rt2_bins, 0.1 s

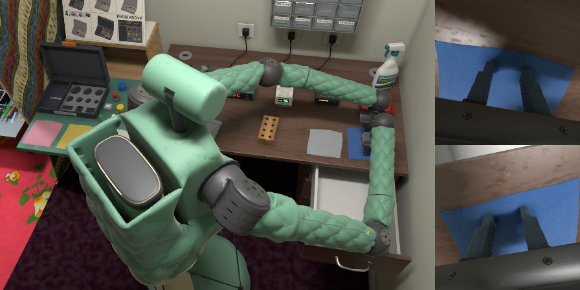R 859 -215 179, 0 0 -100, -70 72 0, 35. L 952 -125 178, 0 0 -100, 70 -72 -1, 35. Base. Camera -247 -638 1673, 33 49 -81, 79 -62 -5

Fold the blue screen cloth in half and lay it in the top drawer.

0 128 128 127 128 128 128 175 128 128 127 128 128 128 173 128 128 128
